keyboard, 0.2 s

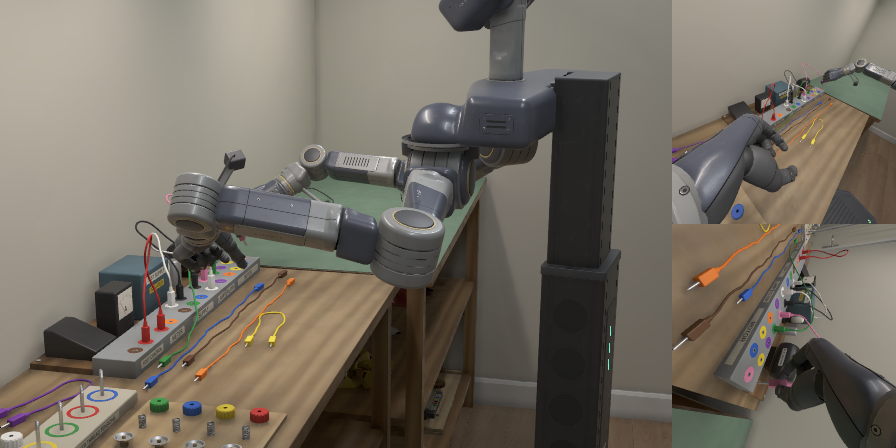R -223 581 2311, -65 70 30, -41 0 -91, 0, tips 12 36 124, 17 55 126, 7 45 63, -10 43 55, -22 42 50. L -170 439 1564, 49 71 51, 72 0 -70, 14, tips 15 -26 124, 15 -67 125, 7 -44 74, -10 -40 66, -21 -39 59. Base. Camera 681, 0 24 97, 100 0 0

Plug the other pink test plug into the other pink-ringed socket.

R> a1 f11 j1 thumb 0 -12 8 index -4 13 10 L> x1
